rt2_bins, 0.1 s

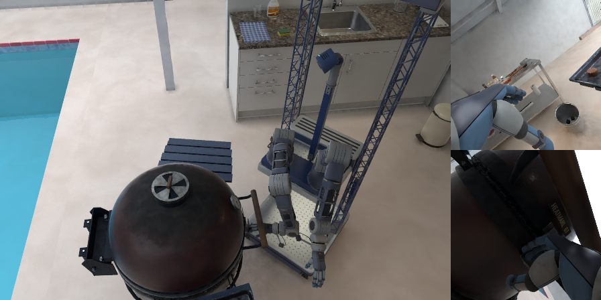R 618 -20 259, 32 -54 -78, 39 -67 63, 45, tips 12 8 104, 17 70 106, 2 62 104, -11 70 102. L 755 361 505, 39 1 -92, -66 -70 -29, 81, tips 12 11 103, 18 -89 104, 4 -89 105, -11 -90 102. Camera 1501 472 2016, -53 -42 -74, -62 79 0

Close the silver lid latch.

0 124 132 129 128 128 128 18 128 119 128 127 138 127 129 138 127 128 135 128 128 128 128 128 128 128 0 128 128 128 128 128 128 128 128 128 128 128 128
